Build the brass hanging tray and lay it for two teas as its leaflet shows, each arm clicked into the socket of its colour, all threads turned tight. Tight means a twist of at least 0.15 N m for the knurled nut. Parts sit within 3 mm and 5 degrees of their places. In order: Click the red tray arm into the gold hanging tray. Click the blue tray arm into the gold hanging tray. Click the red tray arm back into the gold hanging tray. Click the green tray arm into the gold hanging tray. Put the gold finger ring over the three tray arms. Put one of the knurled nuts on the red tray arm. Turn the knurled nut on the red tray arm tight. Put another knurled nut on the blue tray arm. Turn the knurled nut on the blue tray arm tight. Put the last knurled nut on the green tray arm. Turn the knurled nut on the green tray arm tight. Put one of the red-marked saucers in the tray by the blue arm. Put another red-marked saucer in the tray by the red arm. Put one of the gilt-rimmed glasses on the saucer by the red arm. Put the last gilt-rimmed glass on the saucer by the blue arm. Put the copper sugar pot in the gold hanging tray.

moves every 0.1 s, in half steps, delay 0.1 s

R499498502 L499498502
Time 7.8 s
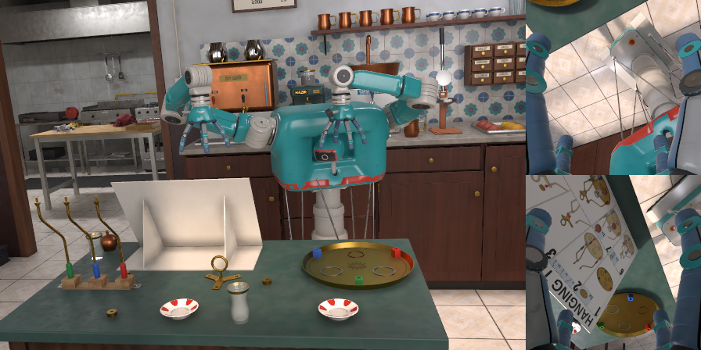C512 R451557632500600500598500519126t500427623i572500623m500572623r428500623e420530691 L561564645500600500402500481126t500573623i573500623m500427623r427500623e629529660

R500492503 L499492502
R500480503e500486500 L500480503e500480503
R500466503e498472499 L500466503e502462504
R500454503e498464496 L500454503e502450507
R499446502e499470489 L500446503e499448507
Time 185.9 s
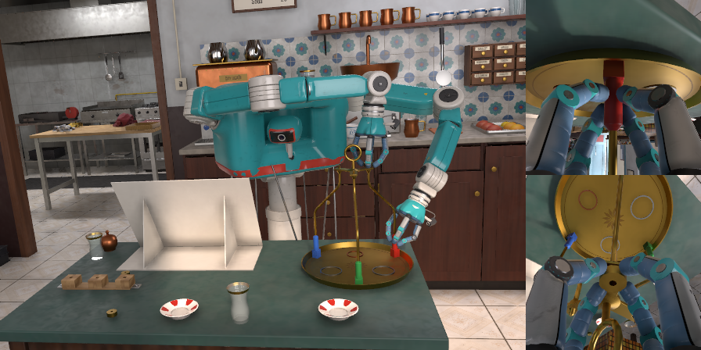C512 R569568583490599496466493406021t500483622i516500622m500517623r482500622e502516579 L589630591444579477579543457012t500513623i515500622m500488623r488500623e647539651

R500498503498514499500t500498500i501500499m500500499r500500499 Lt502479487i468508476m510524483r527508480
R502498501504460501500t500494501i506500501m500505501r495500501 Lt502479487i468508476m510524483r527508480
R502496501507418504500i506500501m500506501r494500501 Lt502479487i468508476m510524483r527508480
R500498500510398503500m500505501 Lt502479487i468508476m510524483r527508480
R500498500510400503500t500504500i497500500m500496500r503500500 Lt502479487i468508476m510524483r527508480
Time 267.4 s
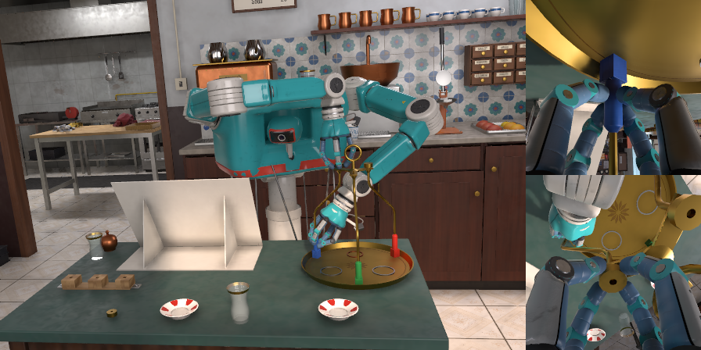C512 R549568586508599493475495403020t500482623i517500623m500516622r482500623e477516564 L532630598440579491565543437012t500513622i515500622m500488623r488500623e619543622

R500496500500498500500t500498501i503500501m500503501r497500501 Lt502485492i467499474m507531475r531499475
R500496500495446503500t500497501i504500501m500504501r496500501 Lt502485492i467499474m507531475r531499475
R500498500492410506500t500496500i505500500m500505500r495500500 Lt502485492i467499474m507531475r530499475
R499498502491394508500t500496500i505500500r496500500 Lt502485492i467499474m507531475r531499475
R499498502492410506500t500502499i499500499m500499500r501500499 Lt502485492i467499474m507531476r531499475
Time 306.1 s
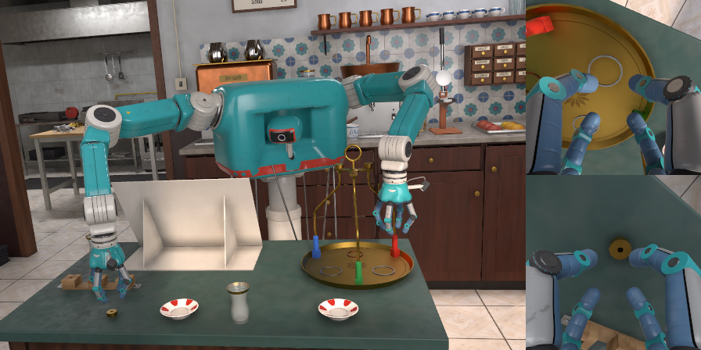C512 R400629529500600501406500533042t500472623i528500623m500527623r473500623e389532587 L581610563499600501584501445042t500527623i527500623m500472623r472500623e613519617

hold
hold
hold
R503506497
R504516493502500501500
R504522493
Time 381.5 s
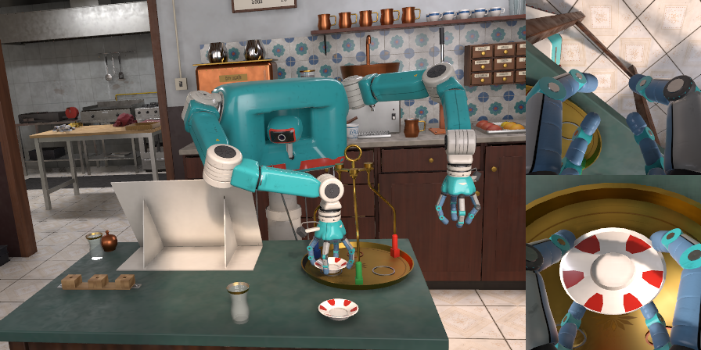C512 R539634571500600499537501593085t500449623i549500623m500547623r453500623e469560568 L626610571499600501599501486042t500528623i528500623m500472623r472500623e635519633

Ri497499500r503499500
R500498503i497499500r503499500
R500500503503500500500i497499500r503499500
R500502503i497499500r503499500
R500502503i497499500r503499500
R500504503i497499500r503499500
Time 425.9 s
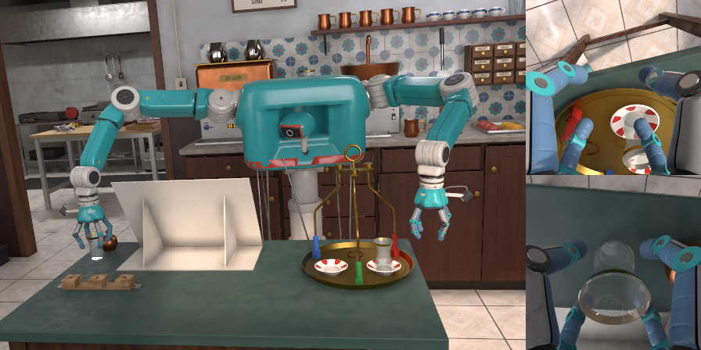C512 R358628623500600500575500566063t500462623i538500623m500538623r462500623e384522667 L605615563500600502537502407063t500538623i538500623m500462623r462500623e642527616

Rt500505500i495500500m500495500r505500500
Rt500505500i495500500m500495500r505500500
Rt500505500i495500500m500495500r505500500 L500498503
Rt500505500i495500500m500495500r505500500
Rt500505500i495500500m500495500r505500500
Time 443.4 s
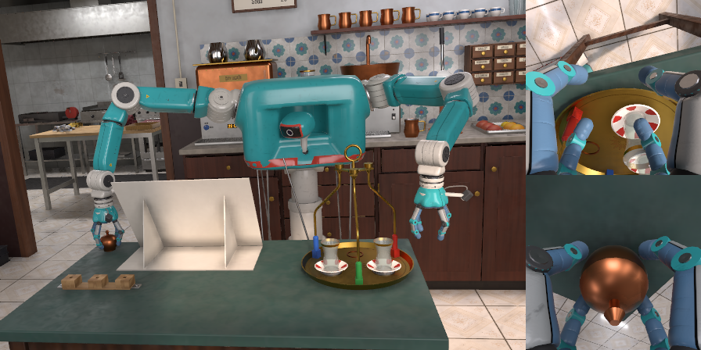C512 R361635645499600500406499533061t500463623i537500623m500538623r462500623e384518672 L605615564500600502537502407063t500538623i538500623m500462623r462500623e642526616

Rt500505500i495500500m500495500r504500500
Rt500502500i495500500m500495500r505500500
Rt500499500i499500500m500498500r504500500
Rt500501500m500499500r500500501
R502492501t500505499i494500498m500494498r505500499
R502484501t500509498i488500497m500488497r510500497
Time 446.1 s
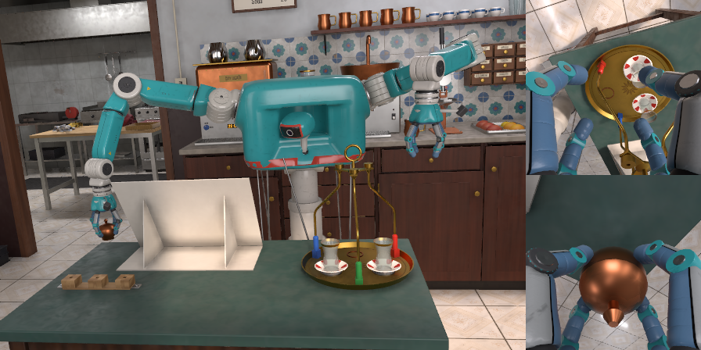C512 R361625645499600500406499533052t500467623i533500623m500532623r468500623e385510677 L605559574499600501537501407063t500538623i538500623m500462623r462500623e651497629

L500424516
L501444511501500498500
L501460508
L500478506
hold
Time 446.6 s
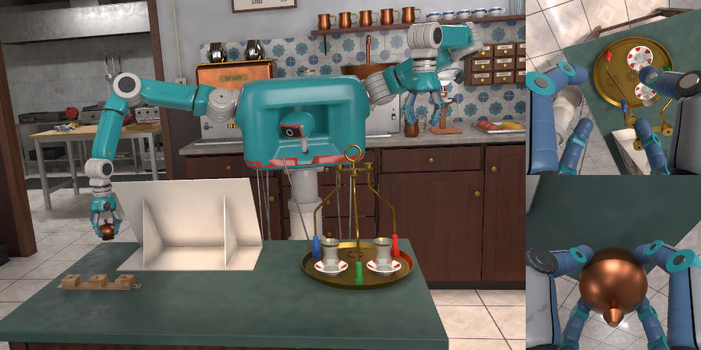C512 R361625645499600500406499533052t500467623i533500623m500532623r468500623e385510677 L605540577500600502537501407063t500538623i538500623m500462623r462500623e651491633

hold
hold
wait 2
L500500500
hold
hold
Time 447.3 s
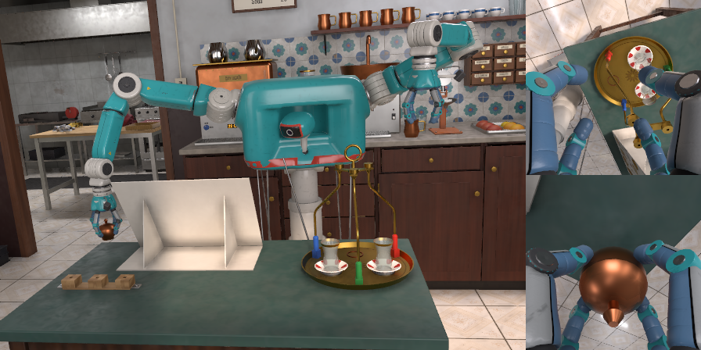C512 R361625645499600500406499533052t500467623i533500623m500532623r468500623e385510677 L604540577500600502537502407063t500538623i538500623m500462623r462500623e651490633

hold
L500498503
B500500494
B500500484
B499500471
R499496507 B499499459
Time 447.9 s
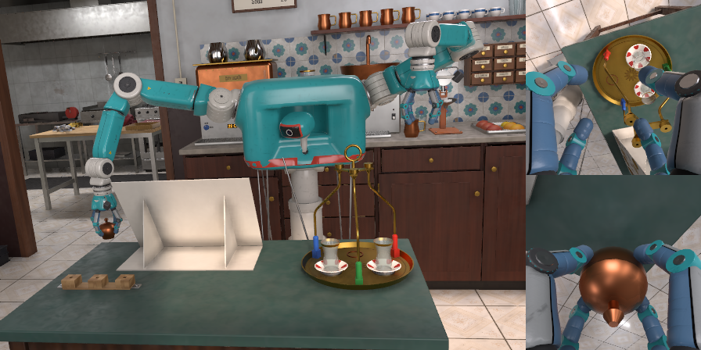C512 R361625649499600500406499535052t500467623i533500623m500532623r468500623e385510679 L602540575500600502534502406063t500538623i538500623m500462623r462500623e650490631

L497496503 B499498450
R499498502 B499497441
B499496433
L500498500 B499494426
R502496501 B499492423
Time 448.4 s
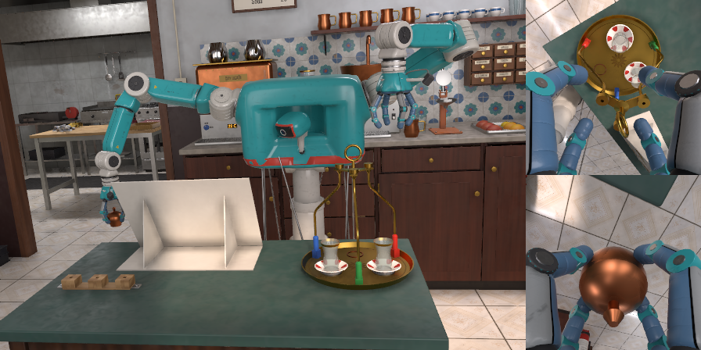C512 R357625685499600500415499553052t500467623i533500623m500532623r468500623e387510707 L579540564500600502515502401063t500538623i538500623m500462623r462500623e638490610

B499490420
B500489419
B500486422
Ri486501496m499486496r513501496 B500484427
Ri486501496m499486496r513501496 L500498500 B499482432
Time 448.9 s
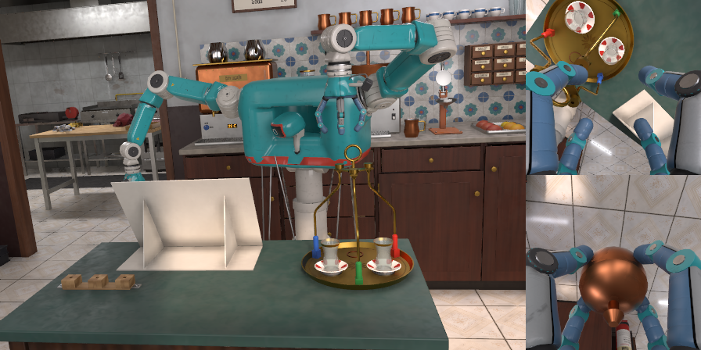C512 R365625734499600500434500575052t500467623i533500623m500532623r468500623e400510747 L543540555501600501486502401063t500538623i538500623m500462623r462500623e613490583

Ri486501496m499486496r513501496 B500480437
Ri486501496m499486496r513501496 B502478441
R499498502i486501496m499486496r513501496 B503477450
Ri486501496m499486496r513501496 L500498500 B503476466
R498496496i486501496m499486496r513501496 B503474479
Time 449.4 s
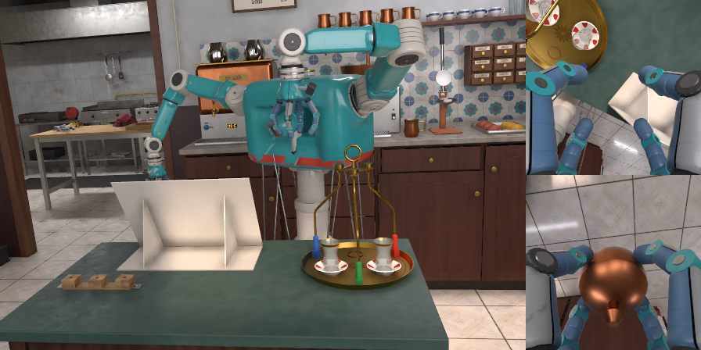C512 R379625767500600500451500587052t500467623i533500623m500532623r468500623e417510774 L516540556501600501466502406063t500538623i538500623m500462623r462500623e589490568

Ri486501496m499486496r513501496 B503474490
R498496499i486502496m499486496r513502496 B497473499
Rt500510497i486502496m499486496r513502496 L503496503 B483473501
Ri486502496m498486496r513502496 B467475486
Ri486502496m498486496r513502496 L509492511 B456478476
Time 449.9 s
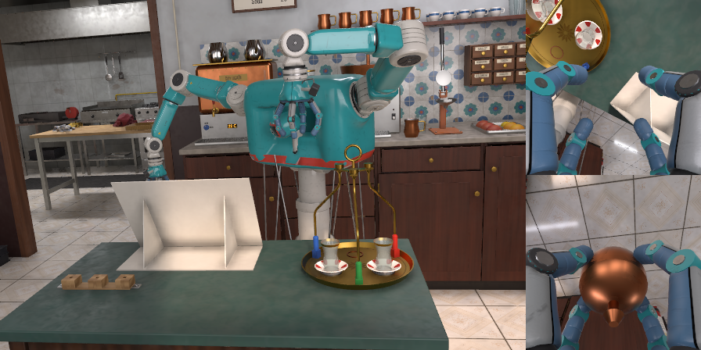C512 R380625768500600501449499586052t500467623i533500623m500532623r468500623e419510776 L521541558501600502467502405063t500538623i538500623m500462623r462500623e592490570

Ri486502496m498486496r513502496 B450479476
R500498500i486502496m498486496r513502496 B449479476
Ri486502496m498486496r513502496 B455480476
Ri487502496m498486496r513502496 B467481476
Ri487502496m498486496r513502496 B483481476
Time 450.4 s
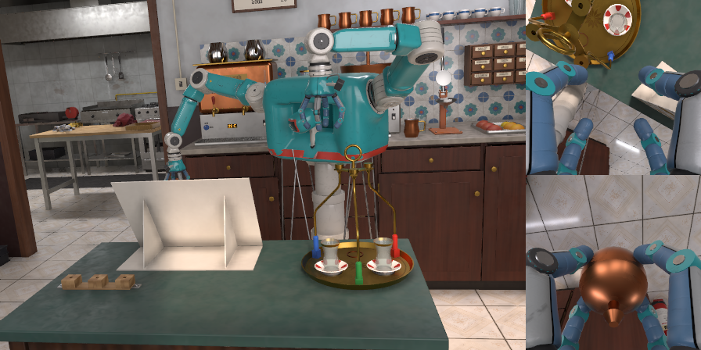C512 R397625789499600500449500586052t500467623i533500623m500532623r468500623e434510796 L538540580501600501467501405063t500538623i538500623m500462623r462500623e608490590

Ri487502496m498486496r513502496 B495481479
Ri487502496m498486496r513502496 B500481494
Ri487502496m498486496r513502496 B501481517
R504494498i487502496m498486496r513502496 L510496503 B502481535
Ri487502496m498486496r513502496 B502482547
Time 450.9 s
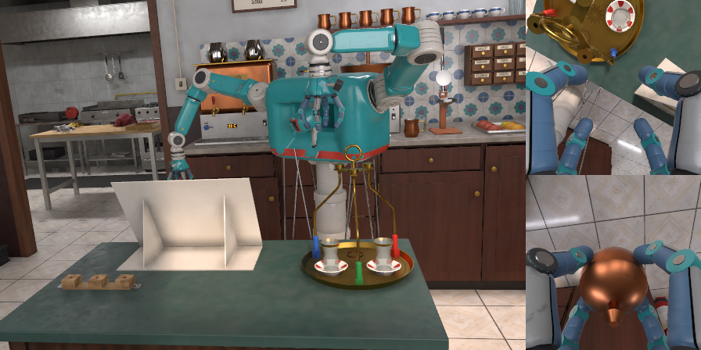C512 R398625790499600500449500586052t500467623i533500623m500532623r468500623e438510801 L540540581501600501468502405063t500538623i538500623m500462623r462500623e609490593

Ri487502496m498486496r513502496 B502483559
R497496495i487502496m498486496r513502496 L501500496 B503483568
Ri487502496m498486496r513502496 B503485572
Ri487502496m498486496r513502496 B503487575
R501498498i487502496m498486496r513502496 B503489576
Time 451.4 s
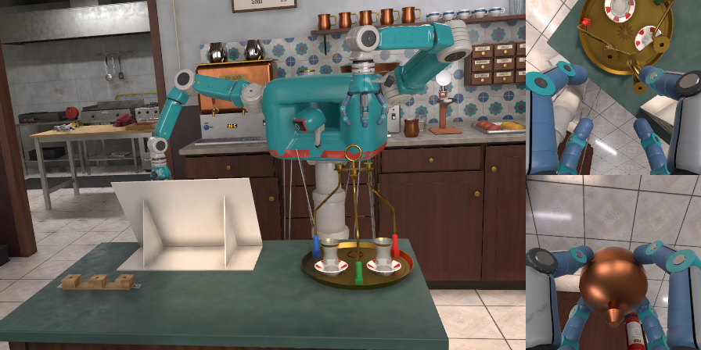C512 R384625753499600500431500572052t500467623i533500623m500532623r468500623e421510775 L570540582501600501490501401063t500538623i538500623m500462623r462500623e633491608

Ri487502496m498486496r513502496 B504491578
R501496498500498500500i487502496m498486496r513502496 L502498501500498500500 B505493579
Ri487502496m498486496r513502496 B506495577
Ri487502496m498486496r513502496 B505496576
Ri487502496m498486496r513502496 L501498498 B504498571
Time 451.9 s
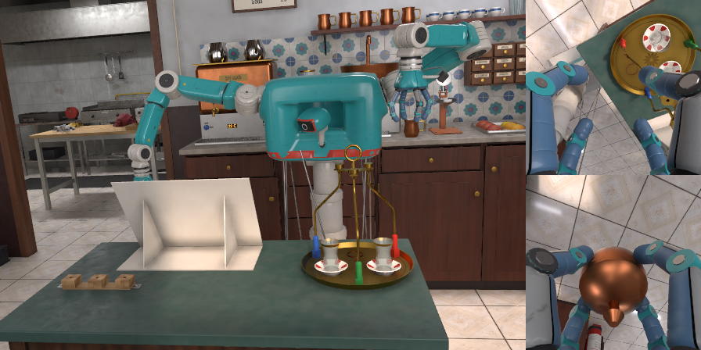C512 R378625706499600500414500551052t500467623i533500623m500532623r468500623e409510737 L603540591500600501518501402063t500538623i538500623m500462623r462500623e657490634

R500498503i487502496m498486496r513502496 B504500563
Ri487502496m498486496r513502496 B503502552
Ri487502496m498486496r513502496 B502503542
R500496503i487502496m498486496r513502496 L500498500 B502505531
Ri487502496m498486496r513502496 B502506519
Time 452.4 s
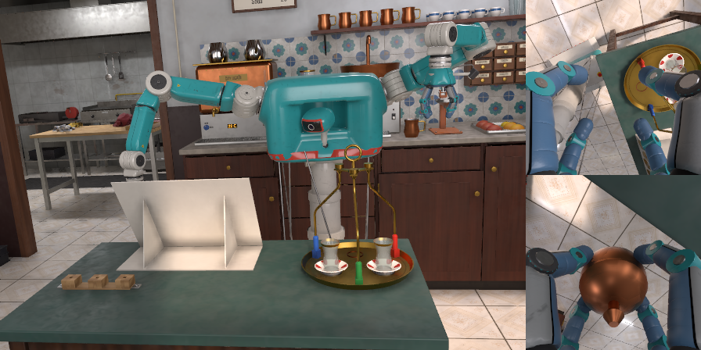C512 R382625672499600500406499533052t500467623i533500623m500532623r468500623e405510706 L624540602500600502536501407063t500538623i538500623m500462623r462500623e670490656

Ri487502496m498486496r513502496 L497498500500502500500
R499496504500502500500i487502496m498486496r513502496 L497498500
Ri487502496m498486496r513502496
Ri487502496m498486496r513502496
R501498498i487502497m498486496r513502496
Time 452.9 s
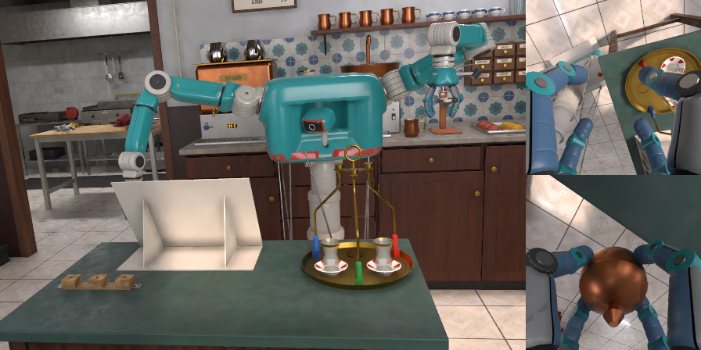C512 R382625669499600500405499532052t500467623i533500623m500532623r468500623e406510700 L626540603500600501537501407063t500538623i538500623m500462623r462500623e672491659

Ri487502497m498486496r513502496
Ri487502497m498486496r513502496 L500496503
Ri487502496m498486496r513502496 L500496503
Ri487502496m498486496r513502496
Ri487502496m498486496r513502496
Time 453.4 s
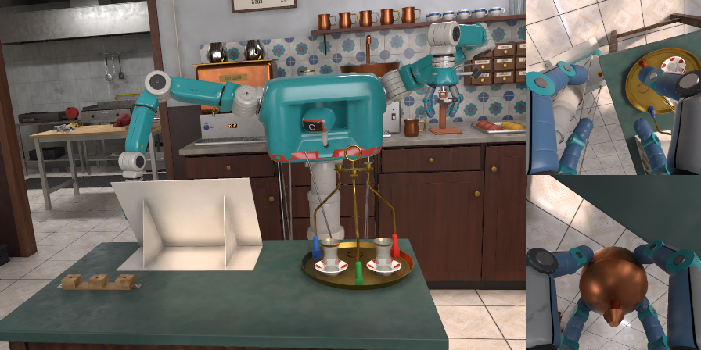C512 R382625669499600500405499532052t500467623i533500623m500532623r468500623e406510700 L626540604500600502538501407063t500538623i538500623m500462623r462500623e672490660

R506494500i487502496m498486496r513502496 B500500500
R526486494i487502496m498486496r513502496
R551480486500498500500i487502496m498486496r513502496
R578484477500492500500i487502496m498486496r513502496
R596492471500486500500i487502496m498486496r513502496
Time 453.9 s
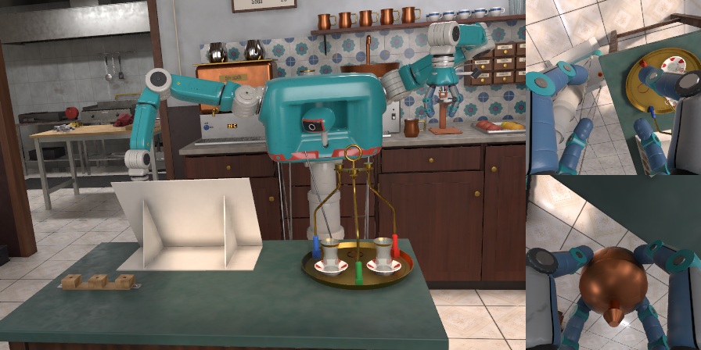C512 R390623667499600500405499531052t500467623i533500623m500532623r468500623e406508702 L626540604500600501538501407063t500538623i538500623m500462623r462500623e672490660

R604496471500478500500i487502496m498486496r513502496
R603498472500470500500i487502496m498486496r513502496
R601500474500466500500i487502496m498486496r513502496
R597502475501466498500i487502496m498486496r513502496
R593502477501466498500i487502496m498486496r513502496
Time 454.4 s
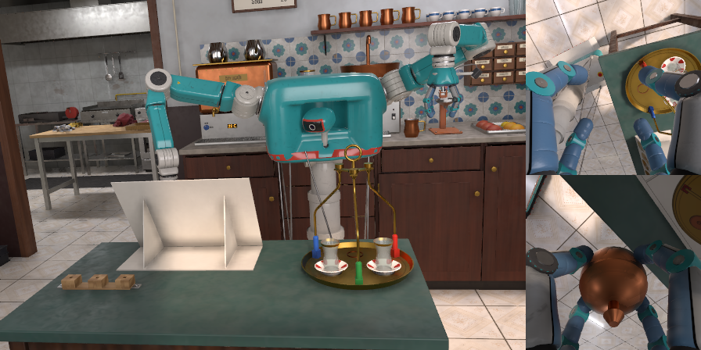C512 R417623659499600500400499506052t500467623i533500623m500532623r468500623e406509700 L626540603500600502538501407063t500538623i538500623m500462623r462500623e672490660

R592500479498464499500i487502496m498486496r513502496
R591500480498464499500i487502496m498485496r513502496
R588500483500464500500i487502496m498485496r513502496
R585500483500462500500i487503496m498485496r513502496e505536451
R584498485500462500500i487503496m498486496r513502496e509536447
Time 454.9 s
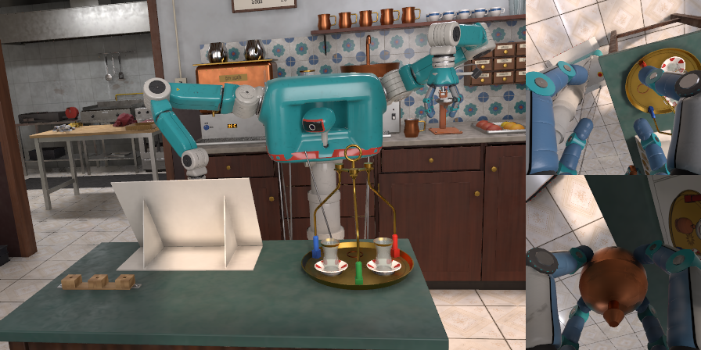C512 R441624654499600500404499473052t500467623i533500623m500532623r468500623e405517691 L626540603500600502538501407063t500538623i538500623m500462623r462500623e672490660

R583498486500462500500i487503496m498486496r513503496e511536444
R583498489501462498500i487503496m498486496r513503496
R581498488501462498500i487503496m498486496r513503496
R580498487500464500500i487503496m498486496r513503496
R580496487500464500500i487503497m498486496r513503496
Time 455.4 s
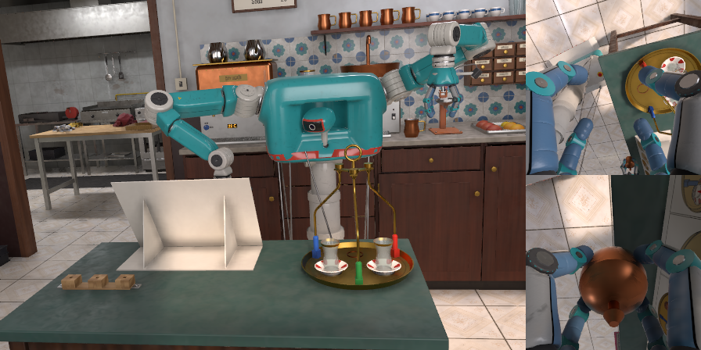C512 R463624650499600500419500441052t500467623i533500623m500532623r468500623e409527676 L626540603500600502538501407063t500538623i538500623m500462623r462500623e672490660

R579496488500462500500i487503497m498486496r513503496
R579496488500462500500i487503496m498486496r513503496
R578496485500462500500i487503496m498486496r513503496
R578496483500462500500i487503496m498486496r513503496e554526430
R577494481500462500500i487503496m498486496r513503496
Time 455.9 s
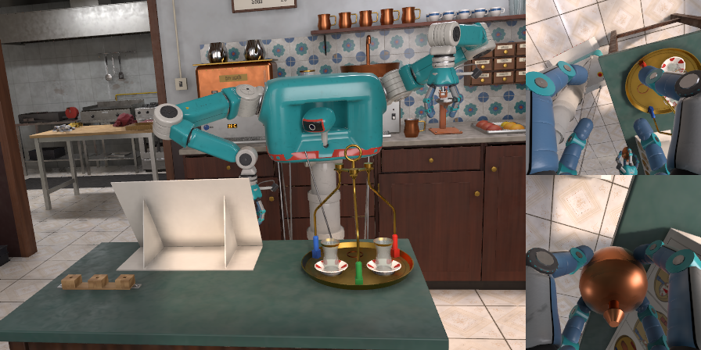C512 R484624646499600500445499417052t500467623i533500623m500532623r468500623e419538659 L626540603500600502538501407063t500538623i538500623m500462623r462500623e672490660

R577494481500462500500i487503496m498486496r513503496
R576494478500462497500i487503496m498486496r513503496
R576496476501464498500i487503496m498486496r513503496
R576494473500464500500i487503496m498486496r513503496
R576494470500462500500i487503496m498486496r513503496
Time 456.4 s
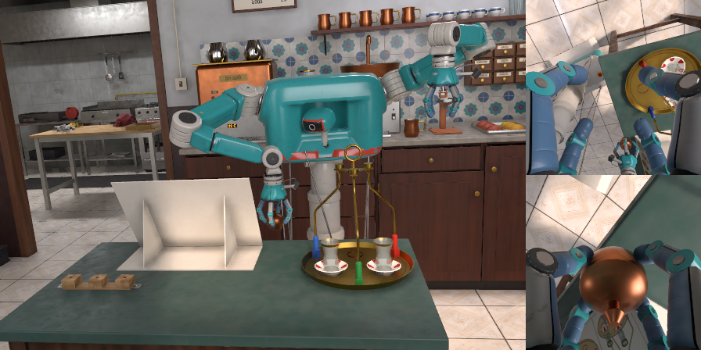C512 R505623640499600500477500403052t500467623i533500623m500532623r468500623e435543643 L626540603500600502538501407063t500538623i538500623m500462623r462500623e672490660

R575494467498462499500i487503496m498486496r513503496
R575494464498462499500i487503496m498486496r513503496
R576494460500464500500i487503496m498486496r513503496
R575494456500464500500i487503496m498486496r513503496
R574494453500464500500i487503496m498486496r513503496
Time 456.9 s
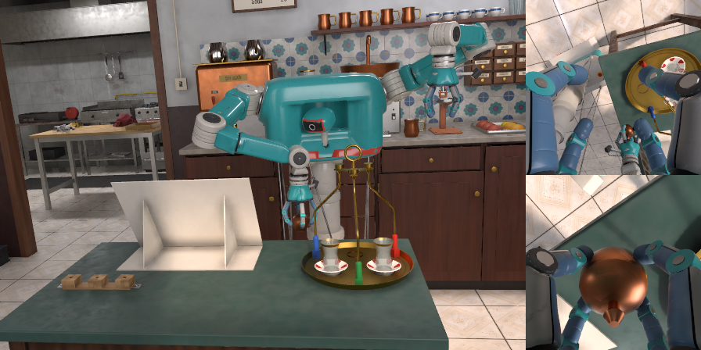C512 R525623630499600500511500401052t500467623i533500623m500532623r468500623e455544632 L626540603500600502538501407063t500538623i538500623m500462623r462500623e672490660

R575496449498464499500i487503496m498486496r513503496
R577496447498464499500i487503496m498486496r513503496
R576498444500464500500i487503496m498486496r513503496
R579498438500466500500i487503496m498486496r513503496
R577502434498468499500i488503496m498486496r513503496
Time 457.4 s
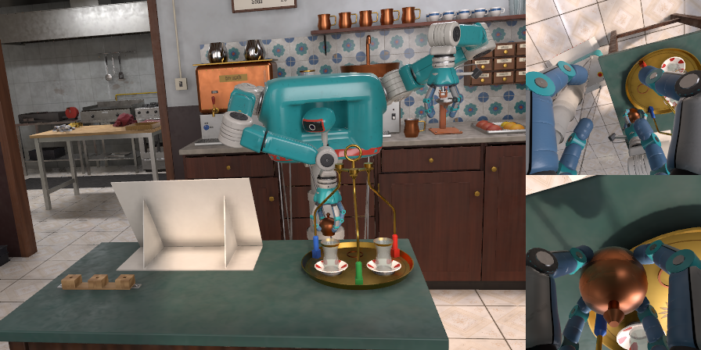C512 R546623616499600500543500410052t500467623i533500623m500532623r468500623e476544627 L626540603500600502538501407063t500538623i538500623m500462623r462500623e672490660

R574506435498470499500i488503496m498486496r513503496
R561510441498478499500i487503497m498486496r513503496
R545514454498486499500i487503497m498486496r513503496
R524520468i487503497m498486496r513503496
R510520482i487503496m498486496r513503496
